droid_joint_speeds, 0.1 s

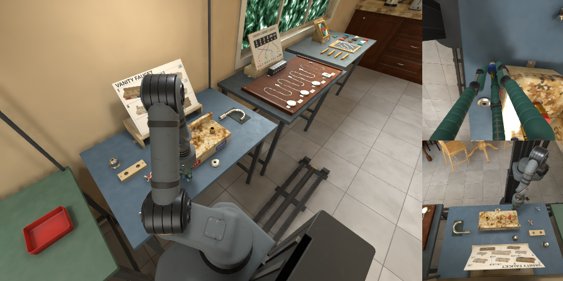R joints -30 72 35 133 -6 13 -2, 401 -114 49, 0 -1 -100, 66 75 -1, 25. Torso joints 774. Base. Camera -2 114 806, 49 -46 -74, -69 -73 0

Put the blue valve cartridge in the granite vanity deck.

[0.21, -0.20, -0.61, -0.03, -0.11, 0.74, -0.28, 0.88, -0.001, 0.000, 0.000, 0.00]
